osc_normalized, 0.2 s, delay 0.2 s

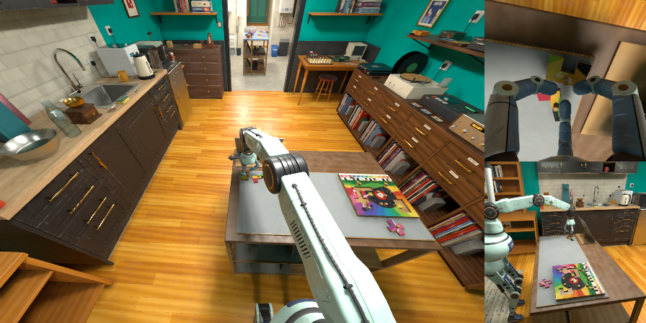R 658 201 858, -1 0 -100, 93 -36 -1, 25, tips 0 -21 132, 18 10 133, -18 10 132. Base. Camera 50 212 1563, 70 2 -72, 3 -100 0

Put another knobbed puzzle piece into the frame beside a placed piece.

[0.000, 0.001, -0.005, 0.000, 0.000, 0.000, 0.64, 0.000, 0.000, 0.000, 0.000, 0.000, 0.000, 0.000, 0.000, 0.000, 0.000, 0.000, 0.000]
